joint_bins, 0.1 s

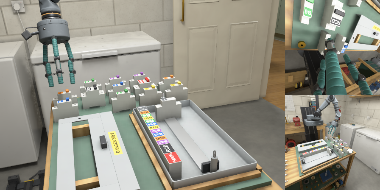R joints -27 -29 37 124 -34 48 2, 377 200 120, 1 -42 -91, 87 -44 21, 66. Torso joints 872. Base. Camera 438 -702 428, 21 89 -40, 97 -25 -5

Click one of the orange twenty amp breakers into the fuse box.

130 127 133 130 127 121 133 132 128 128 128 128
